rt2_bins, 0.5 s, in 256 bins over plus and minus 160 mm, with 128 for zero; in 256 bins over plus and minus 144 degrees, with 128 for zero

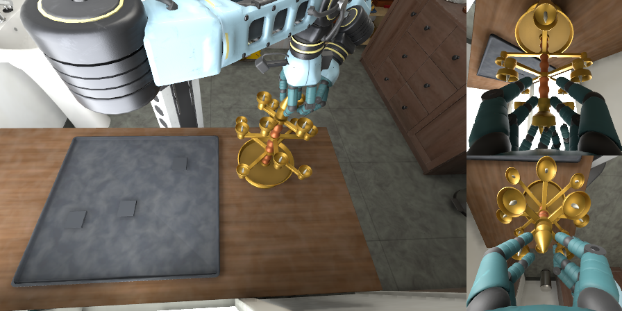R 425 -58 329, 9 8 -99, -67 74 0, 32, tips 19 -24 131, 19 24 131, -19 23 131, -19 -23 131. L 422 10 268, -8 -71 -70, 99 -11 0, 34, tips 19 25 131, 19 -25 131, -19 -17 133, -19 16 133. Base. Camera 527 -448 686, -29 44 -85, 79 61 5

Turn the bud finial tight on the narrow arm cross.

0 113 128 128 128 128 183 183 128 128 128 128 128 128 128 128 128 128 128 128 128 128 128 128 128 128 179 128 128 128 128 128 128 128 128 128 128 128 128 128 128 128
